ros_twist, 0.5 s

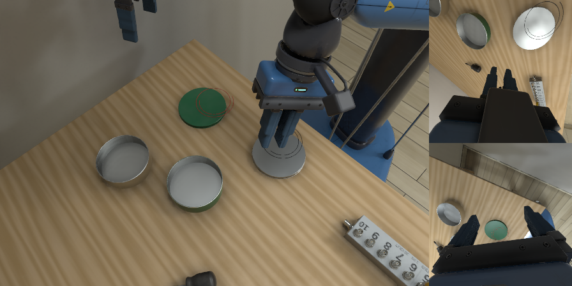R 537 -235 172, 16 -1 -99, -72 -68 -11, 94. L 477 134 165, 32 15 -94, -88 41 -23, 17. Camera 676 315 605, -23 -44 -87, -85 53 -5

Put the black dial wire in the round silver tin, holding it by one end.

right_twist: {linear: {x: 0.000, y: 0.000, z: 0.000}, angular: {x: 0.00, y: 0.00, z: 0.00}}
right_gripper: {position: 0.094}
left_twist: {linear: {x: -0.152, y: -0.072, z: -0.042}, angular: {x: -0.21, y: -0.44, z: 0.44}}
left_gripper: {position: 0.017}
